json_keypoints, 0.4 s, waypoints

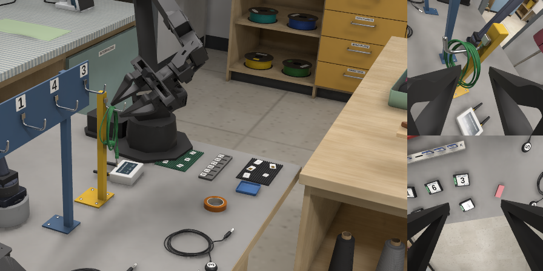R 396 -471 201, 1 -3 -100, 3 100 -3, 66. L 154 199 220, -51 -67 -55, -86 35 37, 36. Camera 937 -894 782, -43 80 -42, 87 49 6
{"right": {"points": [395.3, -467.4, 321.0, 394.7, -513.9, 202.3, 397.7, -427.9, 199.8]}, "left": {"points": [214.3, 279.6, 285.8, 129.7, 209.3, 230.4, 177.5, 189.7, 210.1]}}

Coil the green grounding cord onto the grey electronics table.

{"right": {"points": [395.2, -467.4, 321.0, 394.6, -514.2, 202.5, 397.6, -428.3, 199.7]}, "left": {"points": [210.9, 270.8, 279.9, 124.9, 202.2, 224.5, 172.3, 181.9, 203.9]}}
